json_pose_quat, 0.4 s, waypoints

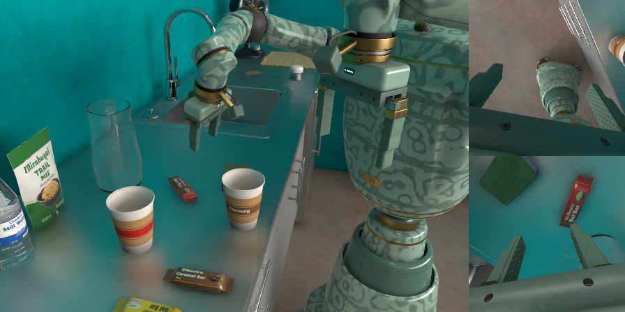R 571 -155 145, 0 -31 -95, 89 43 -14, 60. L 515 238 286, 0 0 -100, 0 -100 0, 110. Camera 907 593 526, -43 -77 -46, -87 49 0
{"right": {"position": [0.571, -0.155, 0.145], "rotation": [0.081, 0.515, 0.843, -0.134], "gripper": 0.060}, "left": {"position": [0.515, 0.238, 0.286], "rotation": [0.000, -1.000, -0.001, 0.000], "gripper": 0.110}}

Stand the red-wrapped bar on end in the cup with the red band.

{"right": {"position": [0.624, -0.131, 0.066], "rotation": [0.156, 0.680, 0.699, -0.156]}, "left": {"position": [0.515, 0.237, 0.286]}}
